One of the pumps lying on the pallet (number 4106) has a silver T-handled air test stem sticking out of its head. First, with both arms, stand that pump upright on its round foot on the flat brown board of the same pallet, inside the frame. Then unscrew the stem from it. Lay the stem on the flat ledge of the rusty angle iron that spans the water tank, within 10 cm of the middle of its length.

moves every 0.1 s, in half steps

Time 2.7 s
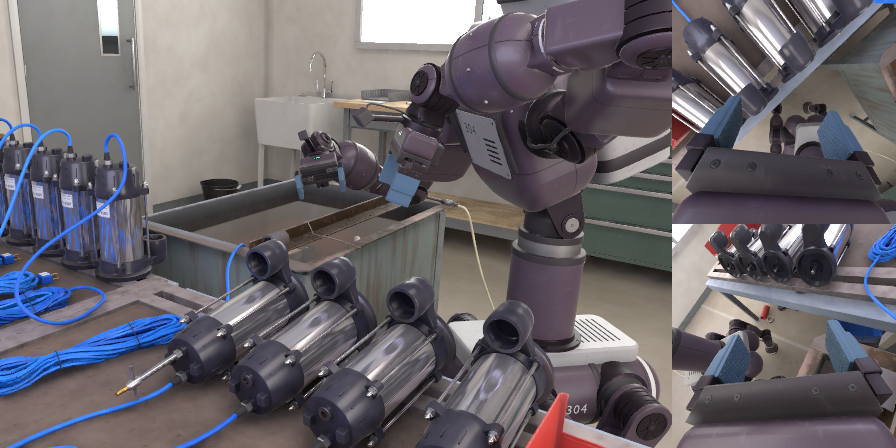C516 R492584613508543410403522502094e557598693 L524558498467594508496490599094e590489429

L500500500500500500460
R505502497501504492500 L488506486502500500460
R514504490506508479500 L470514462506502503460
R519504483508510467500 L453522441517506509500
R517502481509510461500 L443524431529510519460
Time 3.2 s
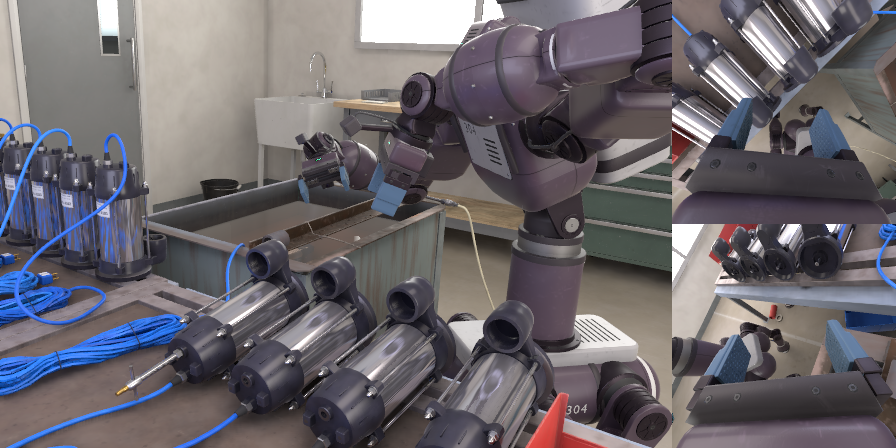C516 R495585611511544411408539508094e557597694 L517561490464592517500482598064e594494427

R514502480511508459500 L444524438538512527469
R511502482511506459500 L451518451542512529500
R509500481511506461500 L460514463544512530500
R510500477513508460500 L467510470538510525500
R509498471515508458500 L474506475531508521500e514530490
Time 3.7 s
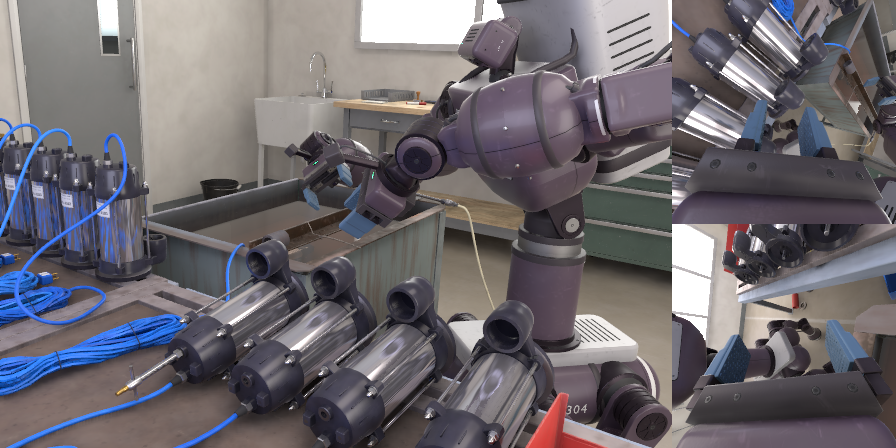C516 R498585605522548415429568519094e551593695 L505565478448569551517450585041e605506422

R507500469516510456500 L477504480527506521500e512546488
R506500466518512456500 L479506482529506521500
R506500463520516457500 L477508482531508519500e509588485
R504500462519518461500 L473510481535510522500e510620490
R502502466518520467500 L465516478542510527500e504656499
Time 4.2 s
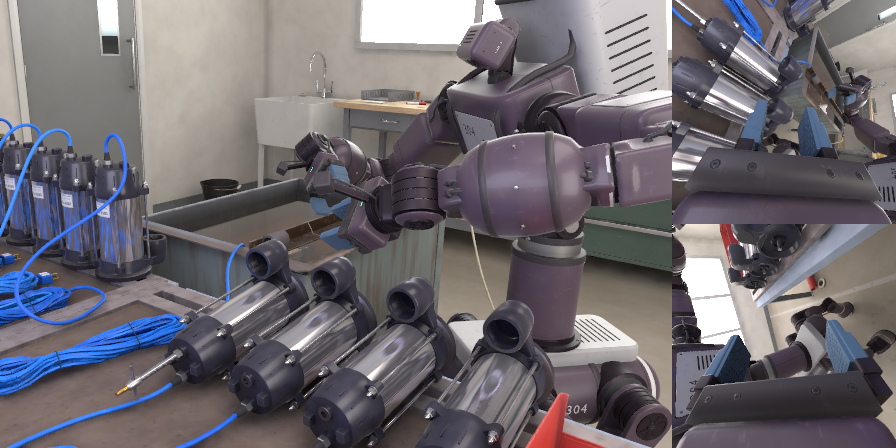C516 R499586596530550419463584539094e540591693 L498567473441540570534433566041e607526419

R503500468517520474500 L460516475547512532500e492668511
R505502468514522476500 L458520473549512533500e476660524
R500512464514532476500 L439538465554508527500e451650536
R499512457516542476500 L420552460557504520500
R503516458516550480500e504516487 L409572462550500494500
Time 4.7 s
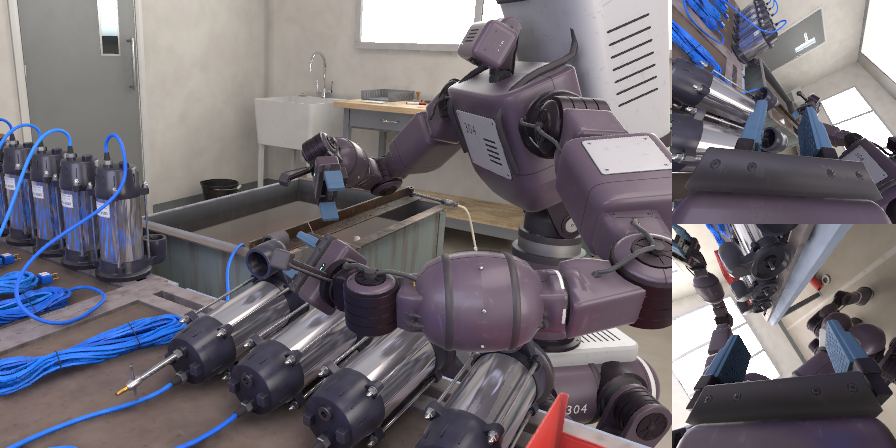C516 R500588586519557420496582557094e536590690 L482576464443489581554420526041e597567426

R498520463510556488500 L404588469539496464500
R499524471505556495500 L401594475523488439500
R502524478502552498500 L402600477511482425500
R500526486500548502500 L404602480501476421500
R498528489495544503500 L410604483497470424500
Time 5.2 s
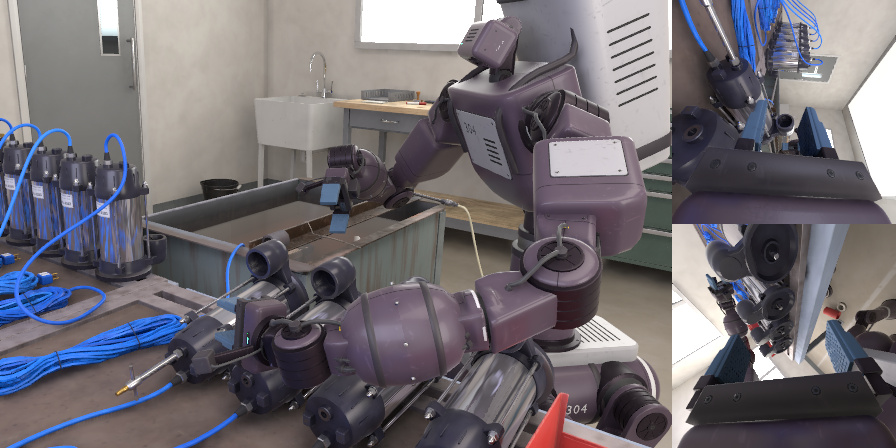C516 R499594580483559421525580555094e544599686 L456602460433512573499401515041e573571433

R497528491495538505500 L419596486493468434500
R495528493497532508500 L427586488493468444500
R493528491499524508500 L435574491491472458500
R491530484501516508500 L441562498491478472500
R490526478501508508500 L450548506491486484500
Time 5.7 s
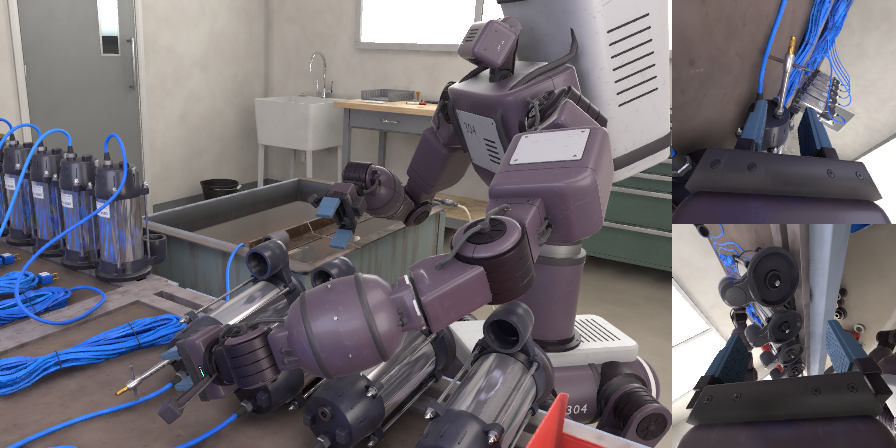C516 R498602576462556427532583547094e557609677 L438621460429543556458411516041e552567440

R488522478 L459538517
R492512485 L473520516496498497500
R495504493
L500500498
hold
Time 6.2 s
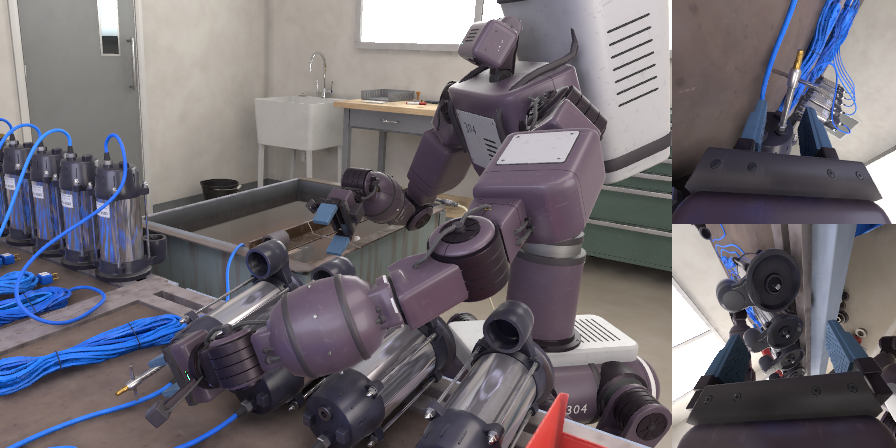C516 R496604574461556427531583547094e557611674 L434625462429546554456412517041e545568446

hold
hold
L500500498
hold
hold
hold
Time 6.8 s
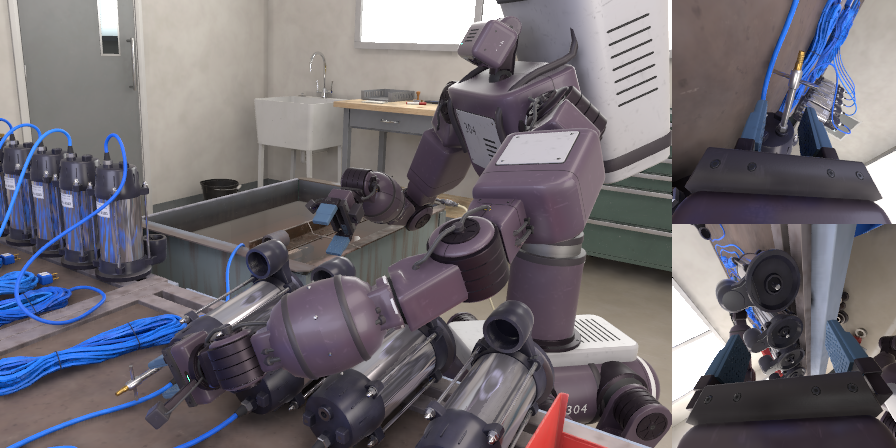C516 R496604574461556427531583547094e557611674 L434625462429546554456412517041e546569446

L486504512
L472510524
L462516534
L462516532500502498500
L465516528
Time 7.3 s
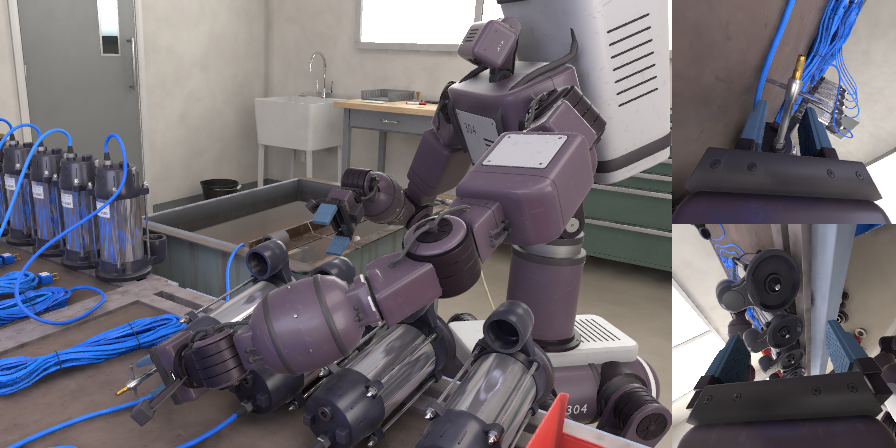C516 R496604574461556427531583547094e557611674 L426628468430546555456412517041e538571455

L468516523
L475516518
L482512513
L488506508
L493506505
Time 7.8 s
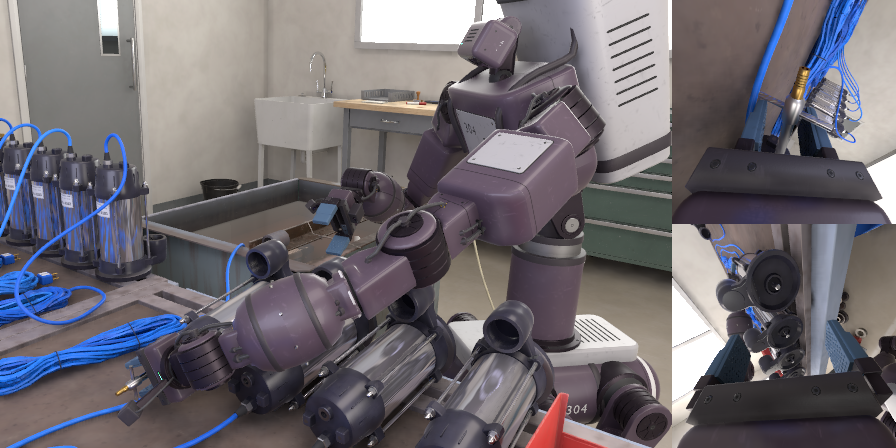C516 R496604574461556427531583547094e557611674 L421632472430546555456412517041e529572466

hold
hold
L500500500
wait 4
L500500502
hold
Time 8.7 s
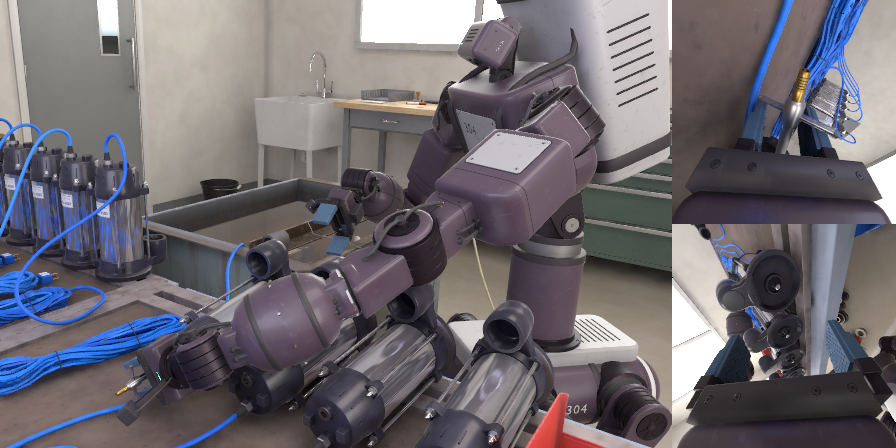C516 R496604574461556427531583547094e557611674 L421632473430546554456412517041e528572468

L500500500
hold
hold
L500500500500500500460
hold
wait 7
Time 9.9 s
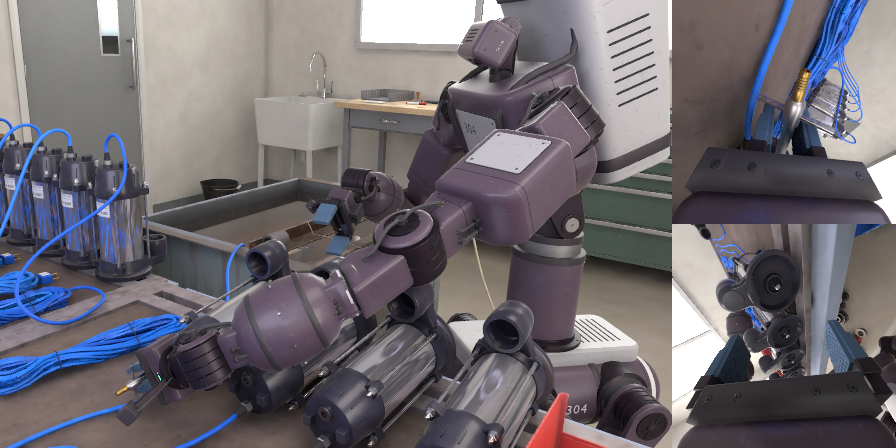C516 R496604574461556427531583547094e557611674 L421632473430546554456412517017e528572468

hold
hold
hold
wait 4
R500500500 L500488500495500503500
L500466500491500507500
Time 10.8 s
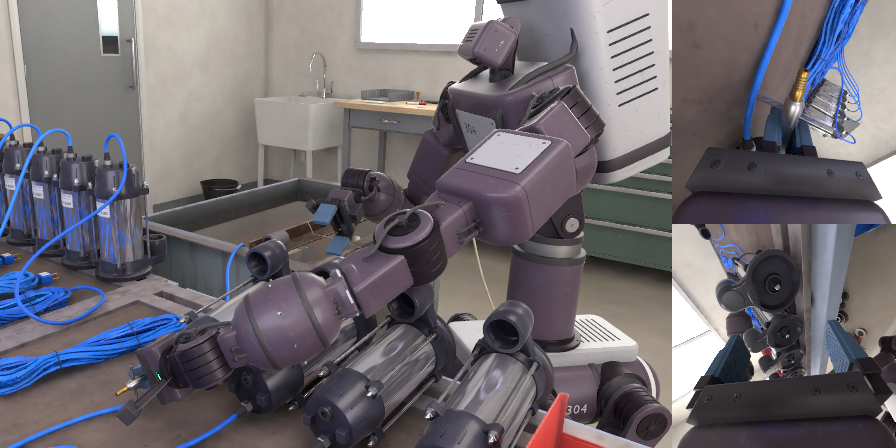C516 R496604574461556427531583547094e557611674 L421632473430546554456412517010e529572467

L502440502486500510500
L503416507481502515500
L505410507479502515500
L509410506480502513500
L510404510479502515500
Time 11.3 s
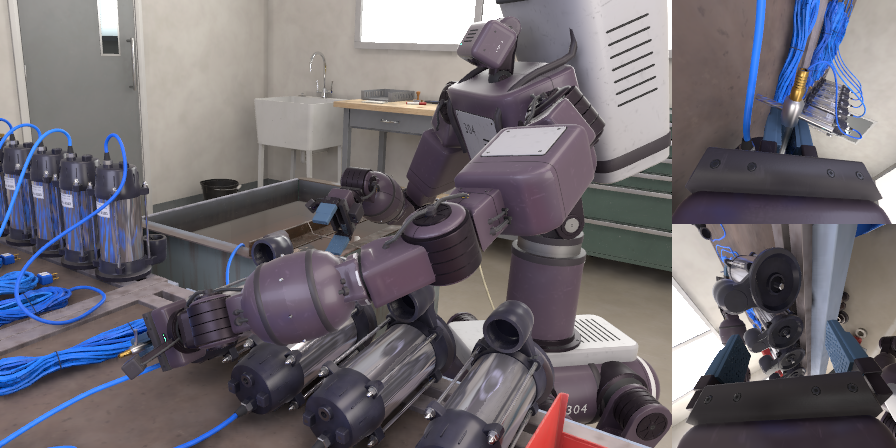C516 R496604574461556427531583547094e557611674 L422617475425547547463412530010e538563450

L512396512477502518500
L513396516475500518500
L513400518475500518500
L516400525475502518500
L520402528475502518500
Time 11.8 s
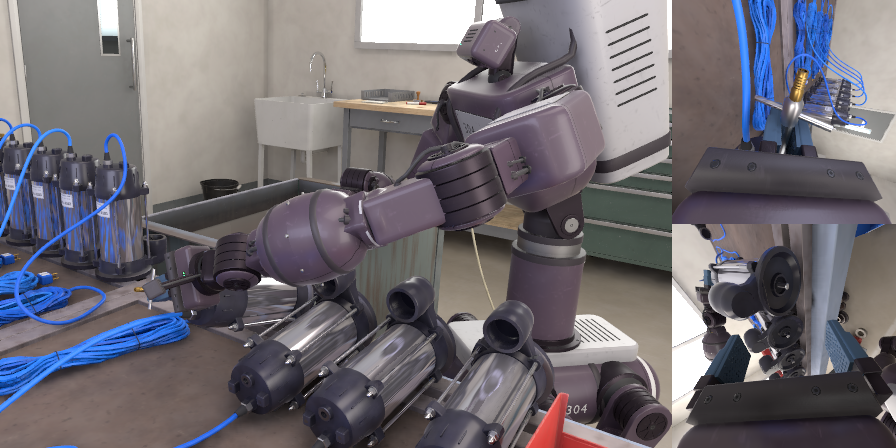C516 R496604574461556427531583547094e557611674 L427596482419544538476415548010e539538440

L523404532475500518500e485376504
L524406537473500518500e490390510
L529408542470500519500e491390519
L532408548470502519500e490394525
L534414552472502520500e491408527
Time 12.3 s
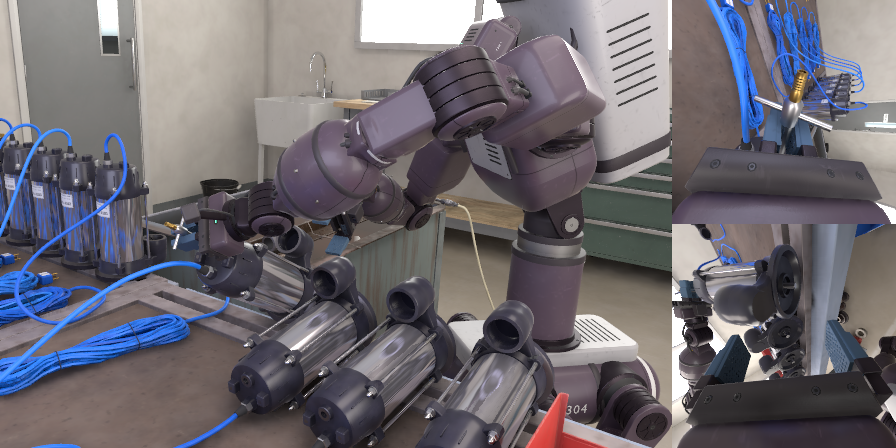C516 R496604574461556427531583547094e557611674 L435577494413539529488425565010e537510443

L532422552473500518500e491422529
L533428554473500518500e490432533
L533434556475502518500e493438531
L533440554475502516500e493454527
L530450550477502514500e495474517
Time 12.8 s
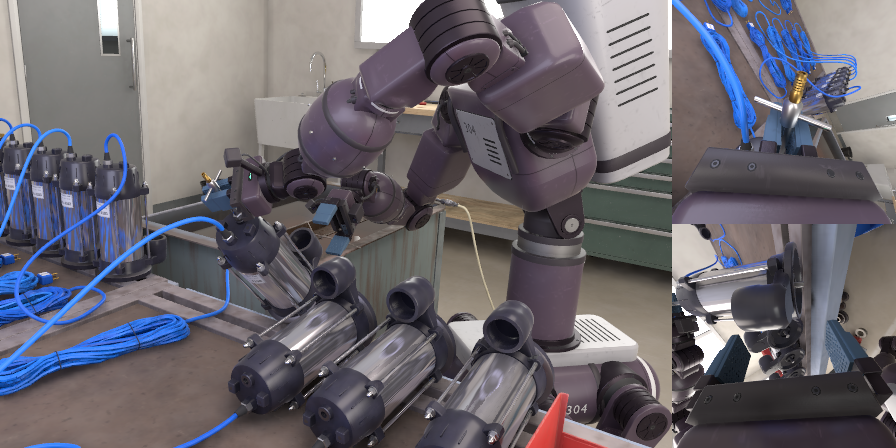C516 R496604574461556427531583547094e557611674 L445564508408532521497439579010e535495449

L526454547480502513500e496482513
L525460543482502513500e493480517
L520468536484502509500e490478523
L511476520489502506500e496484513
Le499490508
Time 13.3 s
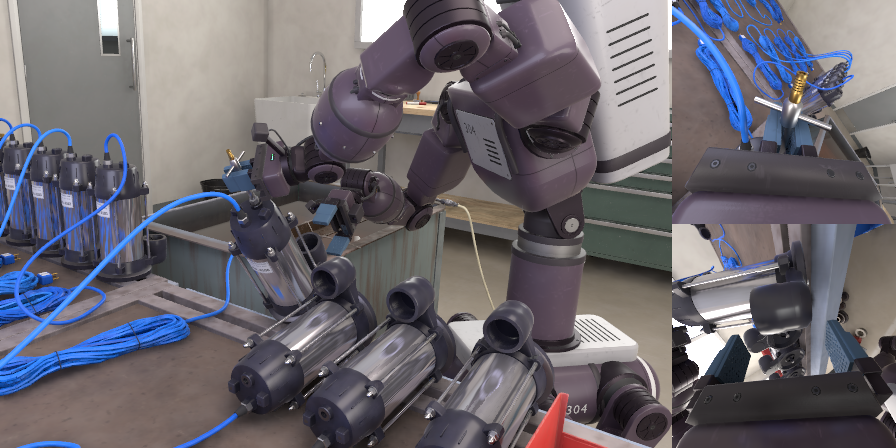C516 R496604574461556427531583547094e557611674 L451558518405527518502449586010e533492453

hold
L498488498
hold
hold
R489508494501494496500
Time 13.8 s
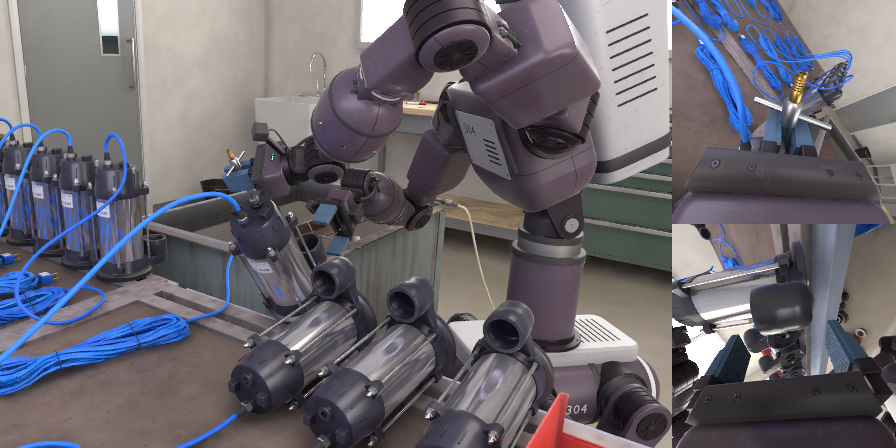C516 R496604574461556427531583547094e557611674 L451558517405526518502449586010e533492453

R475520490499490494500
R466524486499486492500e455480504
R468524484499486492500e455482501
R475520482e467492492
R487520480
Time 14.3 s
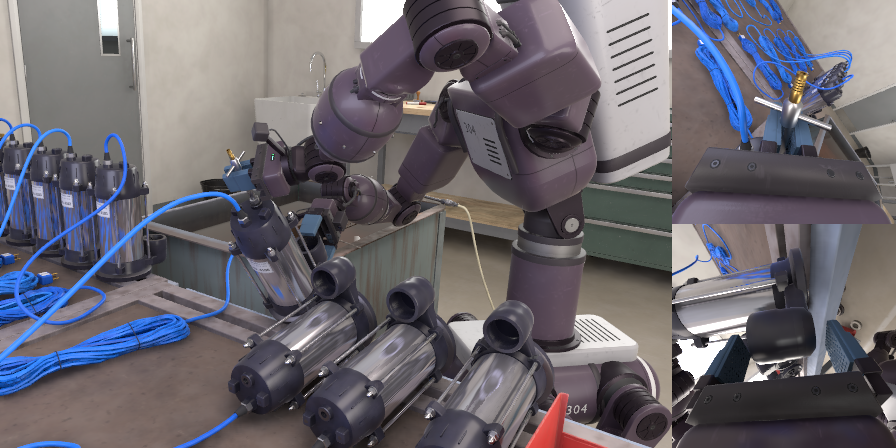C516 R489610570472557423531581549094e548608673 L451558518405527518502449586010e533491453

R495512481
R496506485
R498504489
R499502494
hold
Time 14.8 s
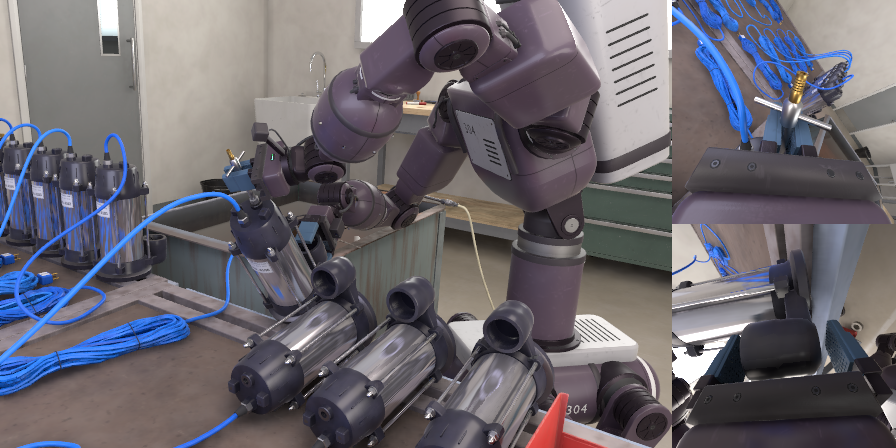C516 R487613566471557423531581549094e547610670 L451558517405527518502449586010e533491453

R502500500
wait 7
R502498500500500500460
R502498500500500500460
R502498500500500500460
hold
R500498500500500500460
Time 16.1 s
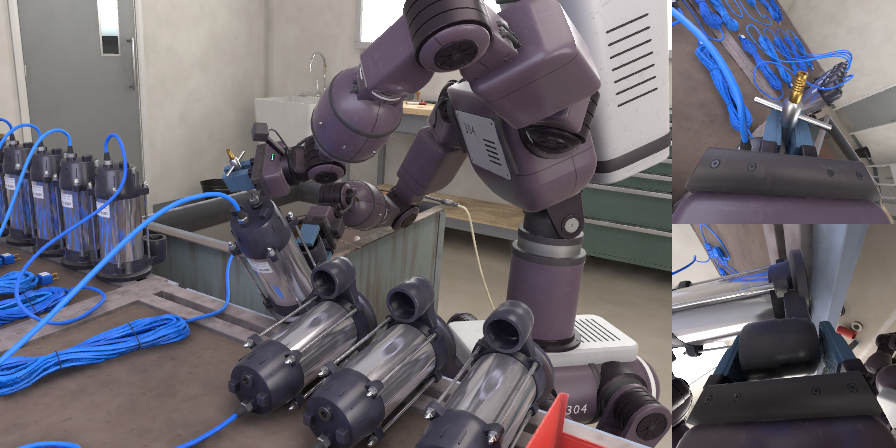C516 R487613566471557423531581549072e547610670 L451558517405527518502449586010e533492453

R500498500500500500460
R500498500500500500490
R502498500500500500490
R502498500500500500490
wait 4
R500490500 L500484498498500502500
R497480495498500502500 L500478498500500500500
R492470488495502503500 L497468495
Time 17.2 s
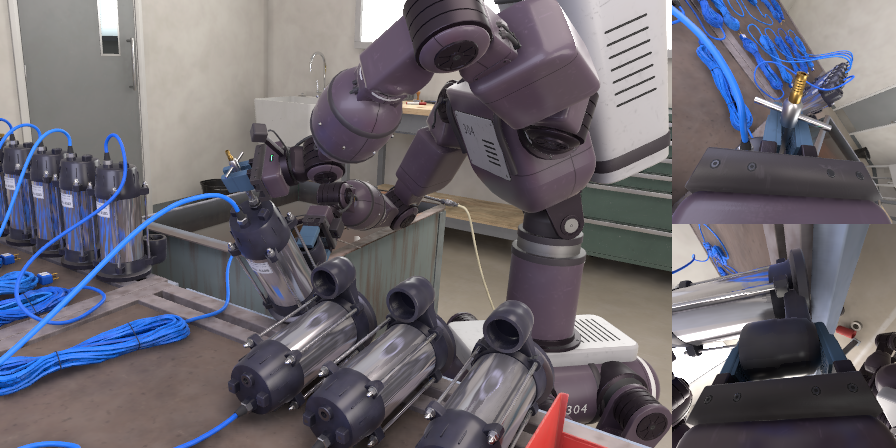C516 R487613566472558423531581549067e546610670 L450558517405527518501448585010e533492452

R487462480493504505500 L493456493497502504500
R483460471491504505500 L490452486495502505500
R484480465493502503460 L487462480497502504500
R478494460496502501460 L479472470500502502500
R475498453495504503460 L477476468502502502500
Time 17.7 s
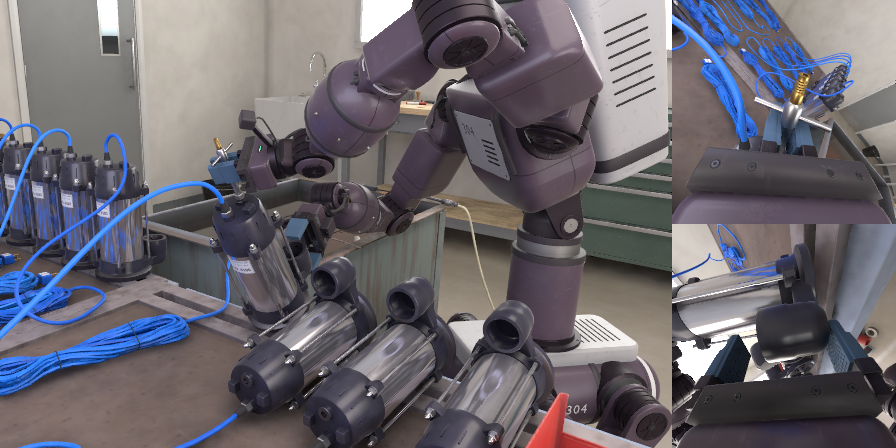C516 R480609557467551421529585543094e543612662 L445553511405523519506455589010e536490450

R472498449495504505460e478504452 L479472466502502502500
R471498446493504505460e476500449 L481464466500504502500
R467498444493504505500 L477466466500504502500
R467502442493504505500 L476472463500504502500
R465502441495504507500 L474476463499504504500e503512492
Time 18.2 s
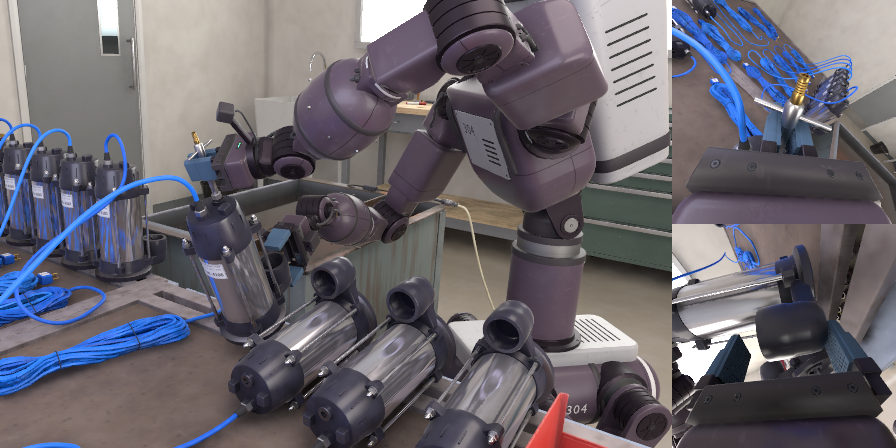C516 R470612542462545419525589537087e537613648 L437550500404519521512461591010e539492447

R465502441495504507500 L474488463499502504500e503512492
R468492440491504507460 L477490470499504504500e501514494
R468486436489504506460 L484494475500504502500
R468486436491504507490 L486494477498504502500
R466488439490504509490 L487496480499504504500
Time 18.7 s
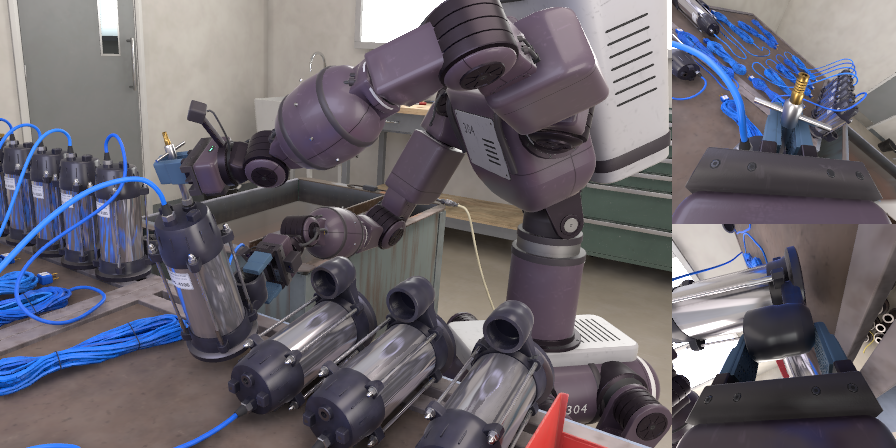C516 R461617527457539419522592532068e533612633 L428549489404515523517467593010e540496444

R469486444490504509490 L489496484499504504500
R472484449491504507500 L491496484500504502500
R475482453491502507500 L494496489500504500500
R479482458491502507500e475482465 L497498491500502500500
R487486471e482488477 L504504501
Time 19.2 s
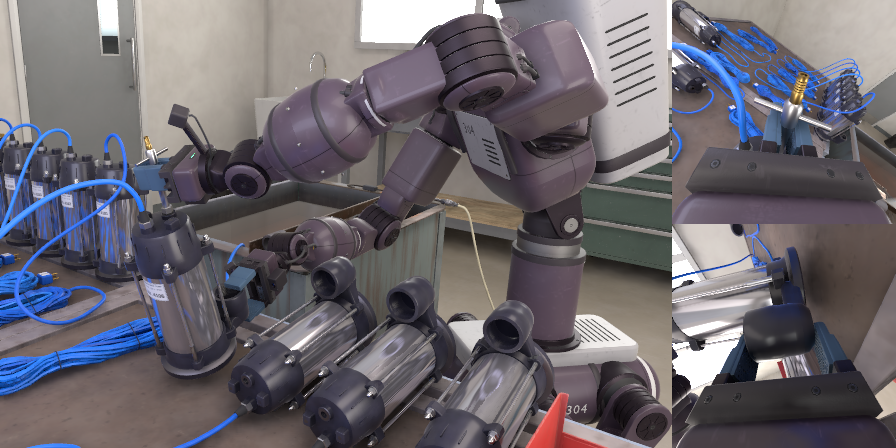C516 R454621516453533418519594527068e529609622 L423550482404513525520472594010e540503442

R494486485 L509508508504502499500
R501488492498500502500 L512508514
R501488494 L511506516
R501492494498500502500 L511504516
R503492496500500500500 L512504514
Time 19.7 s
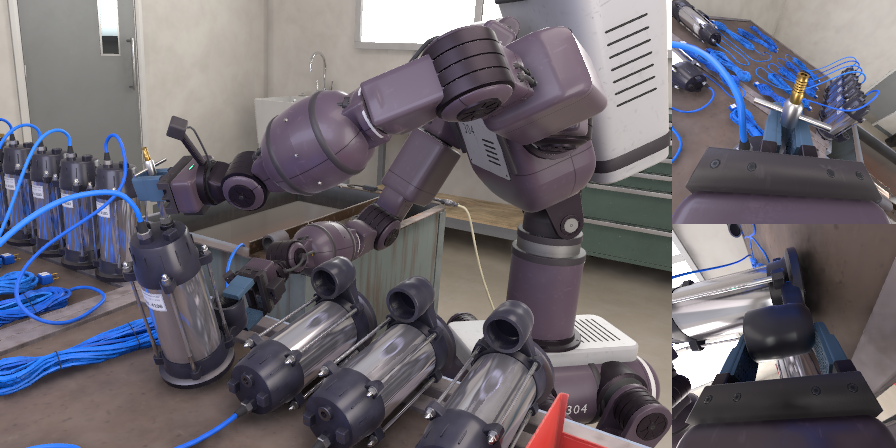C516 R453625516453533418519594527068e529609621 L423554482404512525521472594010e539506442

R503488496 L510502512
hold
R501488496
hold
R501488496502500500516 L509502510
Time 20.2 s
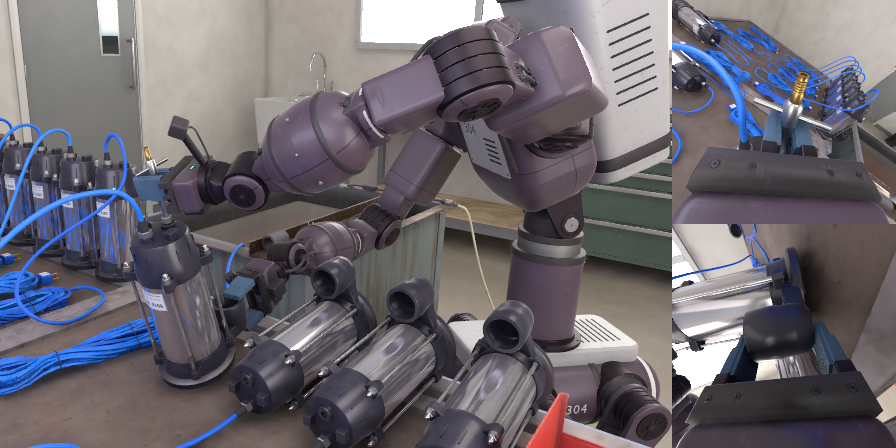C516 R454625516452533418519594527068e529609621 L423554482404512526521472594010e539507442

R500492498
R500494500
R500494500
R500494502
R508498515502500498500
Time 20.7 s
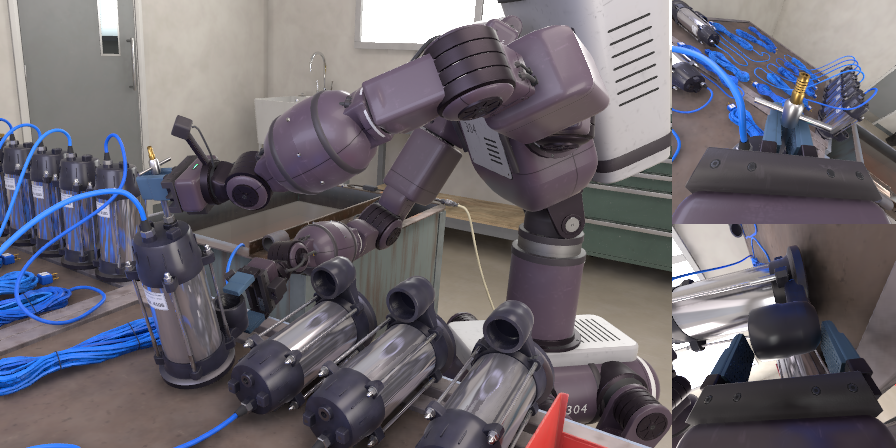C516 R454624516452533419519594527084e529609620 L424554483404512526522472594010e539507442

R513490529
R520482540 L502500498502500498500
R521476542502498502500 L502500500498500502500
R518476536510490514500e494500550 L510500514495498503500e497484506
R510474522519480530500e463480552 L519498530491498507500e496478510
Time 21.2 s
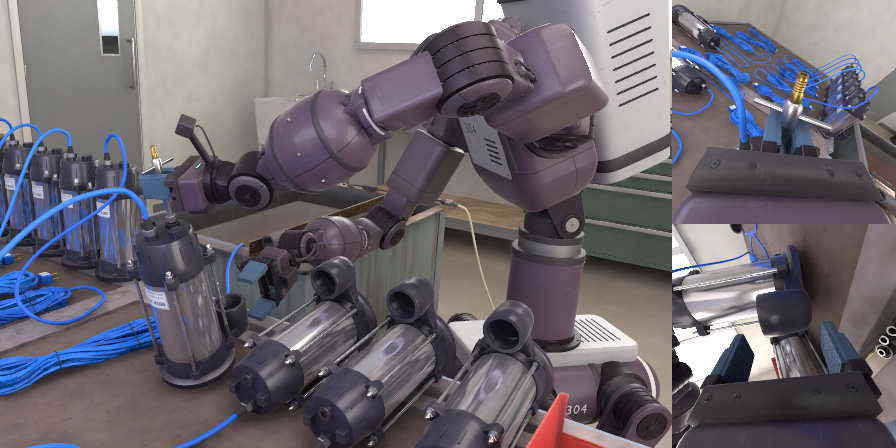C516 R459621525454534418512594532084e533612630 L425554485404511525522476595010e538506443

R502480511534468550500e427454557 L529500543486500508500e494478511
R498490502545456567500 L532500548486500510500
R494498499554448578500 L532498550486500510500
R494506501557446581500 L530498550486500508500
R493510503557446581500e408402519 L530498550486502508500
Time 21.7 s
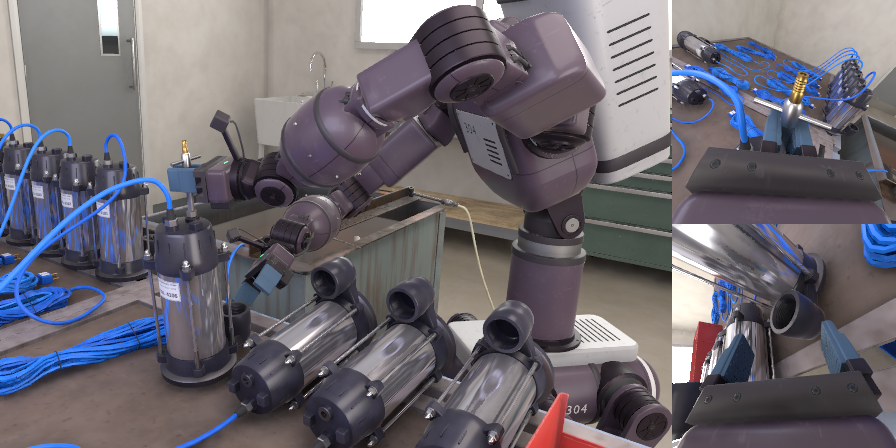C516 R459621525464546419441557558084e511595642 L432553498403505523523492597010e536501446

R493512505554448578500e420406507 L527500543489502506500
R493516505545456567500e441422498 L521500532491500505500
R493516503538464553500 L514500523495500503500
R496512501525478535500 L508500512
R496506499513488518500
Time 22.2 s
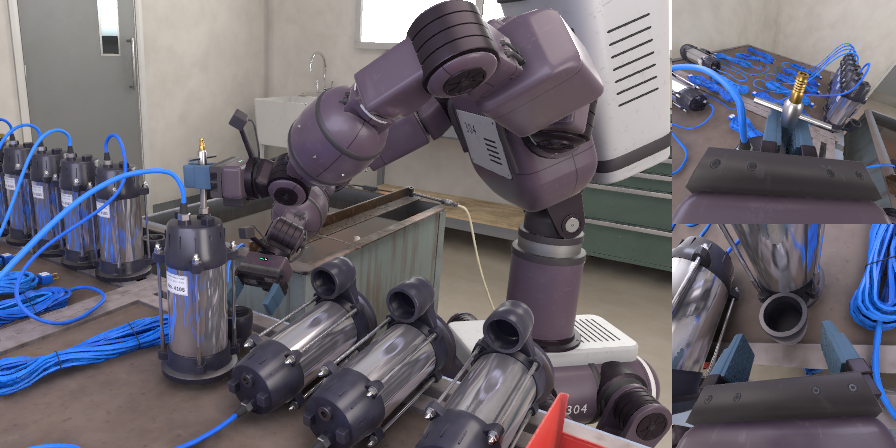C516 R458625526465556425410502543084e497578641 L436553504403503523523499597010e534499448

R500502500
R498496500
hold
hold
hold
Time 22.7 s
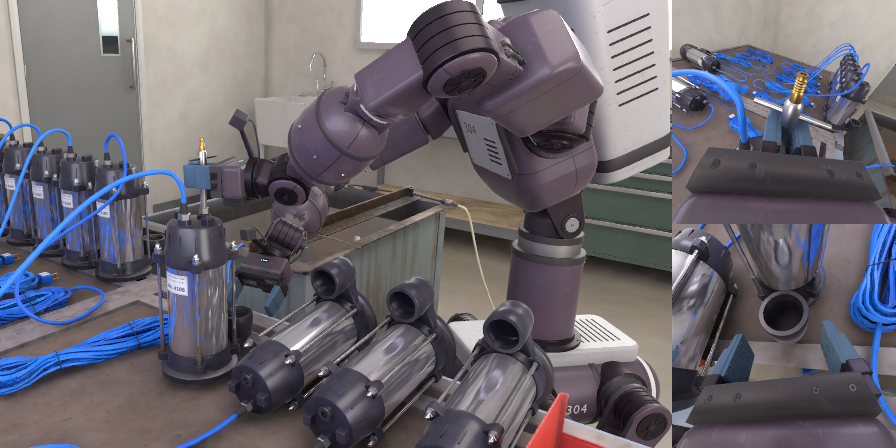C516 R458626526466556425409500542084e497577641 L436553504403503523523499597010e534500448

hold
R498496500
hold
R498496500
hold
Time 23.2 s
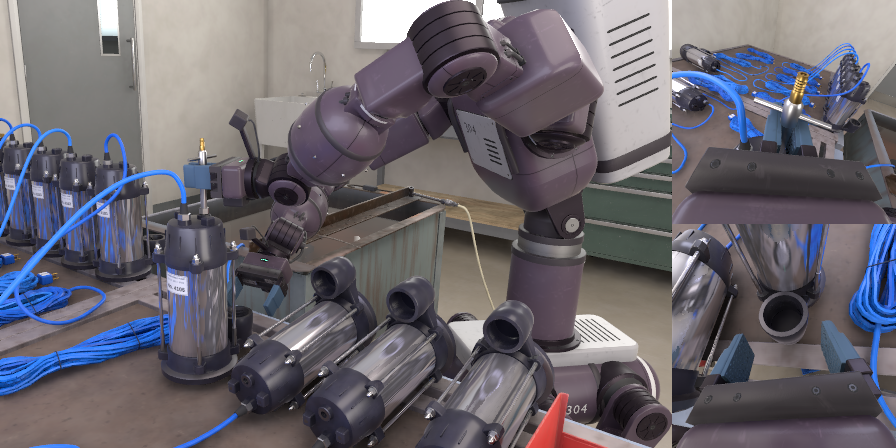C516 R457625526466556425409500542084e497577641 L436553504403503523523499597010e534500448

hold
hold
hold
R498500498500500500494
R492506486
R486514475 L500500500500500500500
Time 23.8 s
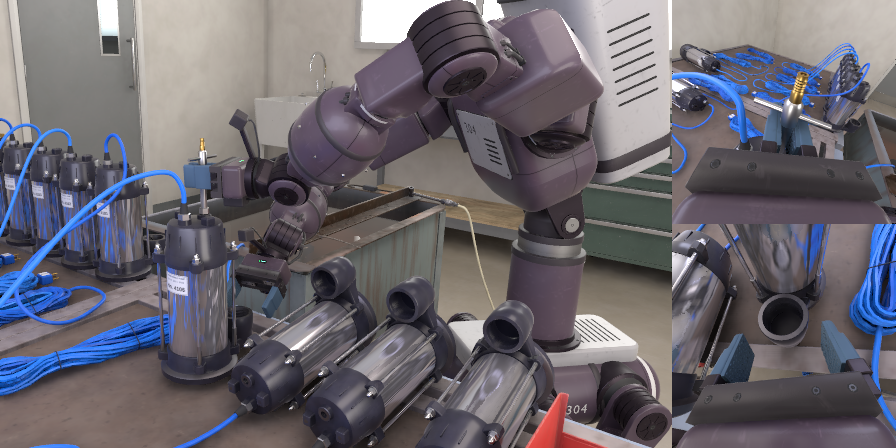C516 R456626524466556425409501542084e497577639 L436553504403503523523499597010e534500448

R483518469
R483520471 L502500500
R486518475
R491514480
R494508485
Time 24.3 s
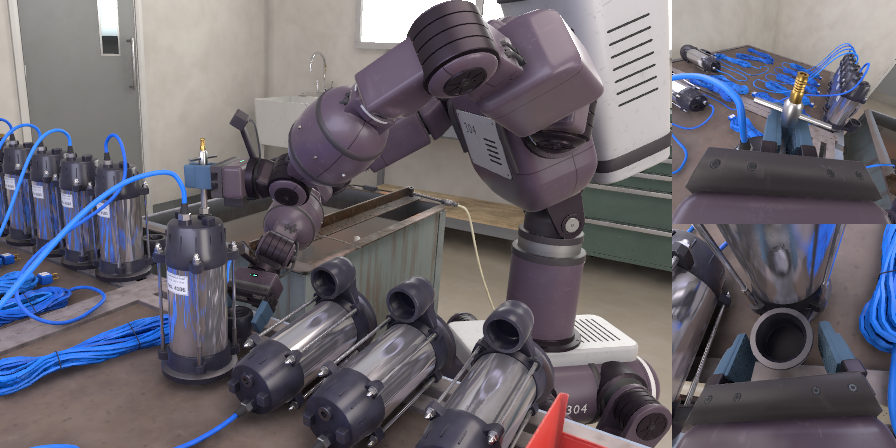C516 R453631518466556425409501542078e496577630 L436553504403503524523499597010e534500448

R495504491
R497502495
hold
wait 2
L500500498
hold
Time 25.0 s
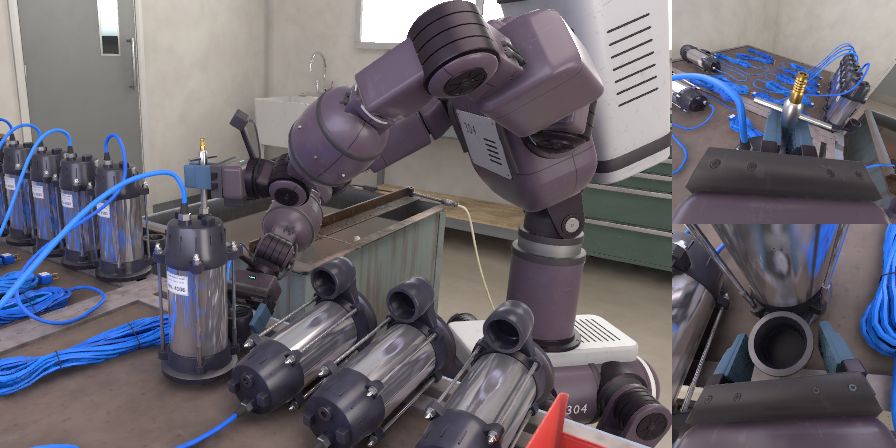C516 R452632517466556425409501542078e496577628 L436553503403503524523499597010e534500448

R500502500
hold
R500502500
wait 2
R500500500500500500497 L500500500500500500534
R500500500500500500496
